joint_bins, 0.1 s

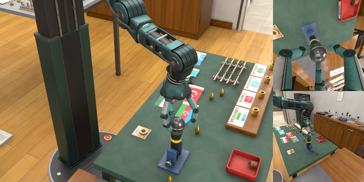R joints 12 52 34 8 -108 21, 615 -118 177, 24 -15 -96, 81 -51 29, 60, tips 0 -39 153, 33 19 153, -33 19 152. Torso joints 818. Camera 1041 -802 870, -54 61 -58, 75 66 -1

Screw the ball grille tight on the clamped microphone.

128 130 123 126 130 122 104 128 128 128 128 128 128 128 128 128 128
